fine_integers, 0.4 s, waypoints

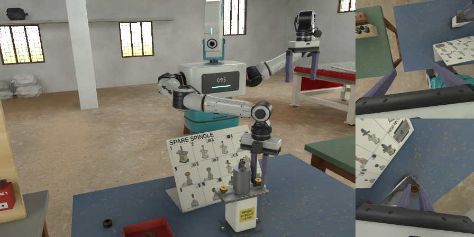R 588 -81 174, 0 0 -100, 80 60 0, 24. L 341 300 477, 0 0 -100, 0 -100 0, 128. Base. Camera 1348 -641 689, -91 31 -29, 33 94 -4
58842,-8061,17383,-14084,-28077,3,2432,34129,30036,47750,-31413,9,-12,12800,0,0,0

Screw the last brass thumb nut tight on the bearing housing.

58788,-8131,17380,-25540,-18288,-10,0,34186,30035,47727,-31417,5,-3,12800,-18,-4,0
